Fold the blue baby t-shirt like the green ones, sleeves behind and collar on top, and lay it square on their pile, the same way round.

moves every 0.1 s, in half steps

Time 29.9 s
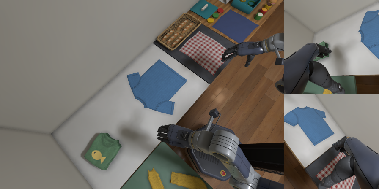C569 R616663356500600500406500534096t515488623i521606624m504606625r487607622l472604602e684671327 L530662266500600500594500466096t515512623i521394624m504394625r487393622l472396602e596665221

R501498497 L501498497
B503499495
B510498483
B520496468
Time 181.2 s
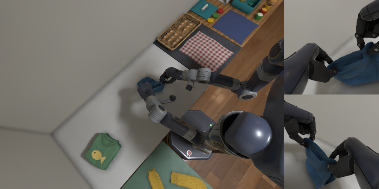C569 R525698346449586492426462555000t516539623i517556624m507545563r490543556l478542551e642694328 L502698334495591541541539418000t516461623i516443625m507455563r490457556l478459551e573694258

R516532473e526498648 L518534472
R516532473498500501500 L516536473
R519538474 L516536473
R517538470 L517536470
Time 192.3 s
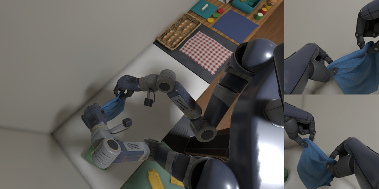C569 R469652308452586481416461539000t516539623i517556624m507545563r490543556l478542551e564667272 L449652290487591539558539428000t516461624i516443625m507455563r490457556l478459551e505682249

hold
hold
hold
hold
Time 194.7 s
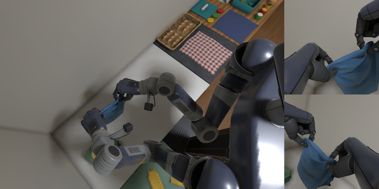C569 R468651303452585481416460536000t516539623i517556624m507545563r490543556l478542551e565667271 L449651285485591539559540430000t516461624i516443625m507455563r490457556l478459551e506683248

R499498470500494502500 L503498467500494502500
R497498468502494502500 L502498463502494502500
R497498466503494504500 L502498461502496502500
R498498462503494504500 L500498460502494502500
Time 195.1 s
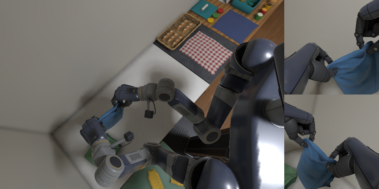C569 R467651295451585480415458531000t516539623i517556624m507545563r490543556l478542551e568667270 L448651277482590540562542433000t516461624i516443625m507455563r490457556l478459551e506684245

R496498460502494502500e510506500 L499498456503494504500
R496498458502494502500 L501498453501494504500
R494500458503492504500 L501498453502492502500
R493498457503492504500 L499498452502492502500
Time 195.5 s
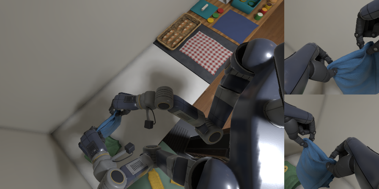C569 R465651285451584479414456526000t516538623i517556624m507545563r490543556l478542551e570668270 L448651266478589540565544438000t516461624i516443625m507455563r490457556l478459551e506684242

R493500455503492504500 L496498450503494504500
R491498455503492504500 L496498450503492504500
R491498455503494504500 L496498450503492504500
R491498455501494506500 L497498452503494504500
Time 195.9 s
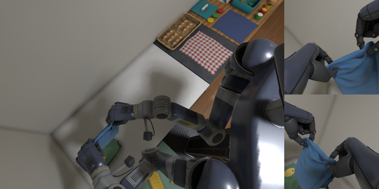C569 R463651275450584478414453520000t516539623i517556624m507545563r490543556l478542551e572667268 L446651254473587541567547442000t516461623i516443625m507455563r490457556l478459551e506685239

R491500457501492506500e500504502 L495500454503494504500
R492502459503492504500e496502503 L495500456503494504500
R490500461503494504500e498498498 L495500456501494504500
R490498463503494504500e498496498 L496500458501494504500
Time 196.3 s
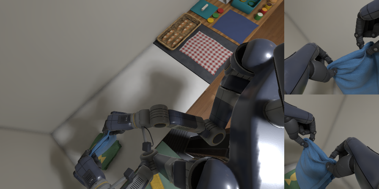C569 R460652265448582477414450515000t516539623i517556624m507545563r490543556l478542551e572667268 L444651244469586541568550446000t516461623i516443625m507455563r490457556l478459551e505685236

R491500465503494504500 L494500462503494504500
R491502469501496504500 L495500466503494504500
R494502473501496504500 L497500470503494504500
R494500477503496504500 L498500474
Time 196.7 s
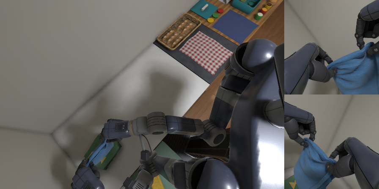C569 R457652258447582476415448511000t516539623i517556624m507545563r490543556l478542551e572667268 L443652237465584541569553450000t515461623i516443625m507455563r490457556l478459551e505685234

R495500479 L496500476500496502500
R497500482500498502500 L497500482e504502485
R498498488500496502500 L500500486500498502500e505504483
R501498492 L503498491e502504490
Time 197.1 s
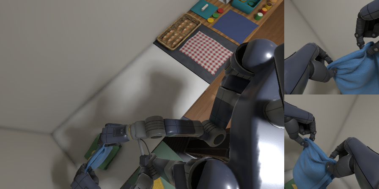C569 R456652254447581476415447509000t516539623i517556624m507545563r490543556l478542551e572666267 L442652233464584541569554452000t515461623i516443625m507455563r490457556l478459551e505685231

R501498496 L501500496
R498502500 L498502500
R497506505 L497504505
R495510509 L495508507
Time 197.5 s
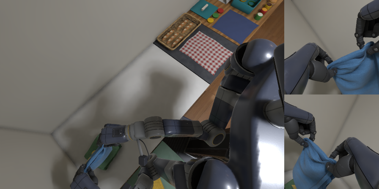C569 R455653255447581476416447509000t516539623i517556624m507545563r490543556l478542551e571666267 L440653233463584541569554452000t515461623i516443625m507455563r490457556l478459551e505685231

R493512509 L493512509
R489514508 L489514510
R489516510 L487516510
R488518512 L487518510
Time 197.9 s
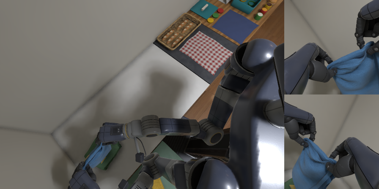C569 R452657256447581476416447509000t516539623i517556624m507545563r490543556l478542551e570667269 L437657235464584541569554452000t515461623i516443625m507455563r490457556l478459551e508686232

R486520512 L488518512
R484520513 L484520513
R482522515e492494499 L482522513
R482524515e492494499 L482524515
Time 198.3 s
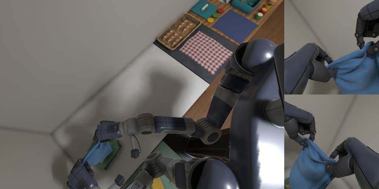C569 R447662259447581476415447509000t516539623i517556624m507545563r490543556l478542551e568667270 L433662237464584541569554452000t515461623i516443625m507455563r490457556l478459551e510687233

R482524513 L482524515
R480526515 L480524515
R480524517 L480524515
R480524515 L480526515
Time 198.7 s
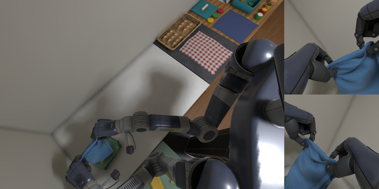C569 R442668262447581476415447509000t516539623i517556624m507545563r490543556l478542551e565668272 L428668241464584541569554452000t515461623i516443625m507455563r490457556l478459551e513688234

R480526515e485498506 L480526515
R480526515e486492500 L480524515
R480524515e484494502 L480524515
R482522515 L482524515
